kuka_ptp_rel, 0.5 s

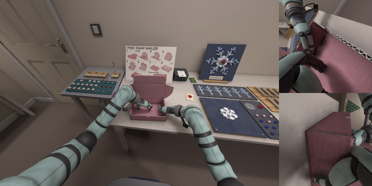R joints 27 17 -11 103 68 -71 -66, 557 -101 23, 72 8 -68, -4 100 8, 6, tips 16 27 105, 18 44 103, 4 46 103. L joints 48 14 -19 85 81 -99 -24, 542 29 15, 18 0 -98, -4 100 -1, 61, tips 10 -6 105, 16 -79 105, 3 -79 105. Torso joints 192. Base. Camera 174 11 535, 71 8 -70, 10 -99 -2

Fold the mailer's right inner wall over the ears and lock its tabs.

R: PTP_REL {A1 -2.28, A2 -4.98, A3 -2.51, A4 4.52, A5 -21.77, A6 1.32, A7 8.27}
R: GRIP(0.3)
R: SET_thumb({thumb_x -1.1, thumb_y -5.1, thumb_z 2.1})
R: SET_index({index_x 0.2, index_y 3.9, index_z 0.8})
R: SET_middle({middle_x 0.0, middle_y 0.5, middle_z 1.0})
L: PTP_REL {A1 -0.04, A2 0.04, A3 0.06, A4 -0.05, A5 0.06, A6 0.03, A7 -0.12}
L: GRIP(66.0)
